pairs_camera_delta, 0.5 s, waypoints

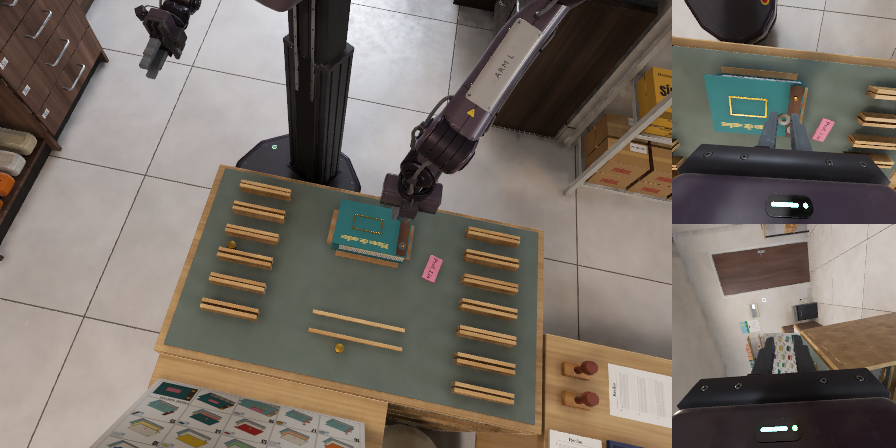R -425 -353 1037, -29 92 -27, 4 29 95, 26. L 140 -20 976, -6 41 91, 98 20 -2, 17. Base. Camera 988, 6 -40 -91

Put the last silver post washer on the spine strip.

R: position x=+0 y=+0 z=+0 rotation rx=+0.0 ry=+0.1 rz=+0.0 | L: position x=+21 y=-13 z=+6 rotation rx=+0.1 ry=+0.1 rz=-0.1 grip=-17 | base forward=+0 left=+0 turn_left=+0.0
